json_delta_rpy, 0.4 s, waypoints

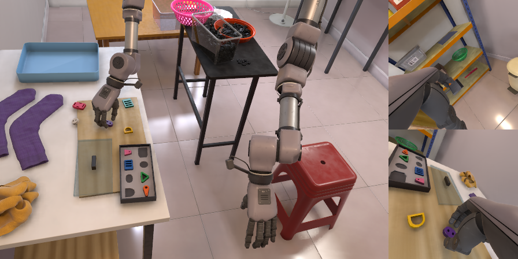R 143 -450 30, 0 0 -100, 81 -59 0, 31, tips 15 24 125, 22 69 126, 5 70 126, -11 40 66, -27 38 59. L 622 -23 104, 0 0 -100, -100 0 0, 96, tips 15 12 123, 26 -105 124, 5 -106 125, -16 -106 122, -40 -102 103. Base. Camera 1082 -308 916, -71 14 -69, 8 99 12

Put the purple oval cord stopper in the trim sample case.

{"right": {"position": {"x": -0.4, "y": -0.1, "z": -3.5}, "grip": 0.26, "thumb": {"thumb_x": 0.0, "thumb_y": 6.0, "thumb_z": 0.0}, "index": {"index_x": -1.0, "index_y": -5.0, "index_z": 0.0}, "middle": {"middle_x": 0.0, "middle_y": -4.0, "middle_z": 0.0}, "ring": {"ring_x": -0.1, "ring_y": 0.3, "ring_z": -0.4}, "little": {"little_x": -0.1, "little_y": 0.0, "little_z": 0.1}}, "left": {"position": {"x": 0.0, "y": 0.2, "z": -0.2}}, "base": {"forward": -0.1, "left": -0.1, "turn_left": 0.0}}
